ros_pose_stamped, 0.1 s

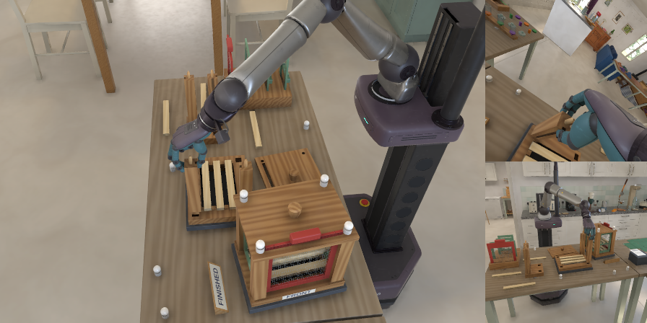R 700 270 1081, 0 0 -100, 100 0 0, 27, tips 14 24 124, 24 66 126, 6 66 125, -10 43 56, -22 42 51. Base. Camera 643 1077 1915, -7 -69 -72, -99 10 0
pose: {position: {x: 0.6996, y: 0.2698, z: 1.0808}, orientation: {x: -0.706, y: -0.708, z: 0.000, w: 0.001}}
gripper: {position: 0.0270}
thumb: {thumb_x: 0.0143, thumb_y: 0.0242, thumb_z: 0.1244}
index: {index_x: 0.0242, index_y: 0.0661, index_z: 0.1258}
middle: {middle_x: 0.0058, middle_y: 0.0663, middle_z: 0.1250}
ring: {ring_x: -0.0105, ring_y: 0.0426, ring_z: 0.0560}
little: {little_x: -0.0220, little_y: 0.0419, little_z: 0.0507}
base: {forward: 0.0000, left: 0.0000, turn_left: 0.000}

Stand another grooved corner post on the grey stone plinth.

pose: {position: {x: 0.7034, y: 0.2676, z: 1.0776}, orientation: {x: -0.703, y: -0.711, z: 0.004, w: 0.004}}
gripper: {position: 0.0125}
thumb: {thumb_x: 0.0177, thumb_y: 0.0463, thumb_z: 0.1184}
index: {index_x: 0.0222, index_y: 0.0529, index_z: 0.1221}
middle: {middle_x: 0.0055, middle_y: 0.0580, middle_z: 0.1220}
ring: {ring_x: -0.0107, ring_y: 0.0429, ring_z: 0.0559}
little: {little_x: -0.0216, little_y: 0.0419, little_z: 0.0506}
base: {forward: 0.0000, left: -0.0001, turn_left: 0.000}
